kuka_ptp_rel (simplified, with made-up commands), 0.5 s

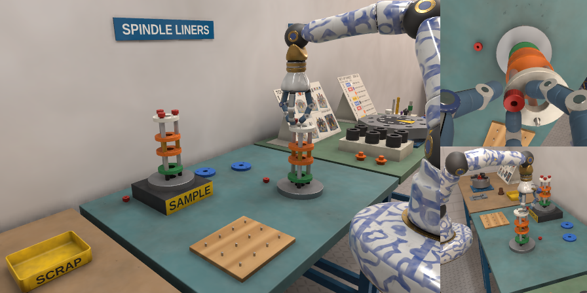R joints 60 39 73 88 -38 80 -157, 520 -109 1058, 0 0 -100, -99 13 0, 28, tips 0 -22 147, 19 11 147, -19 11 147. Torso joints 520. Base. Camera -78 755 1289, 71 -64 -29, -68 -73 -4

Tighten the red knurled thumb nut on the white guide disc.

PTP_REL {A1 0.03, A2 -0.25, A3 0.14, A4 0.05, A5 0.18, A6 0.30, A7 -0.18}
GRIP(16.9)
SET_thumb({thumb_x 0.0, thumb_y 5.4, thumb_z -0.2})
SET_index({index_x -5.5, index_y -3.0, index_z 0.0})
SET_middle({middle_x 6.0, middle_y -3.8, middle_z -0.2})
